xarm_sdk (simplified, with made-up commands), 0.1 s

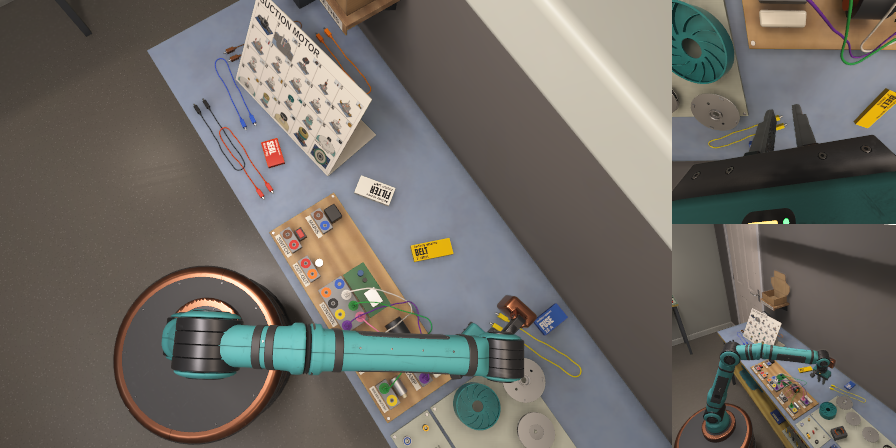R 493 -648 129, 12 -1 -99, 16 99 1, 24. Base. Camera 328 -370 1268, 18 14 -97, 57 -82 -1
arm.set_servo_cartesian([492.8, -647.7, 128.9, 179.7, 6.9, 170.8])
arm.set_gripper_position(184)
base.move(0.0, 0.0, 0.0)

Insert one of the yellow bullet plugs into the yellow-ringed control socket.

arm.set_servo_cartesian([526.8, -664.4, 121.8, 179.8, 14.3, 196.3])
